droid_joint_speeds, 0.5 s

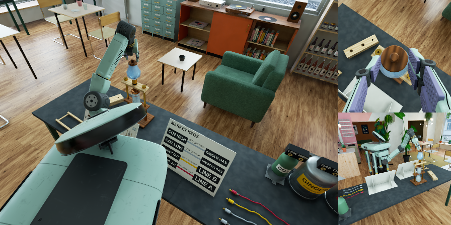R joints -49 122 54 59 96 108 -31, 806 151 531, 52 14 -84, 27 -96 0, 48. Torso joints 611. Base. Camera -160 -235 1073, 71 10 -69, 19 -98 5

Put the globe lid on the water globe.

[-0.34, -0.03, -0.32, 0.60, -0.24, 0.21, -0.37, 0.34, 0.000, 0.000, 0.000, 0.000]
